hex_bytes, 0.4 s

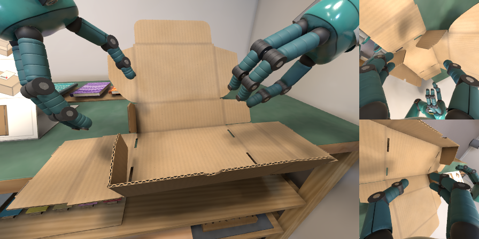R 111 75 212, -66 74 9, -67 -53 -51, 43, tips 0 -31 145, 12 30 147, -12 30 146. L -113 69 207, 39 90 18, 33 -32 89, 104, tips 0 61 146, 12 -60 147, -12 -60 146. Base. Head -9 30. Camera 1051, 0 50 87, 100 0 0

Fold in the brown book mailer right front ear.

9CD7D571161D649554A738008008008008008008008008006968808888C9997B162D6800800800800800800800800800800800800800800
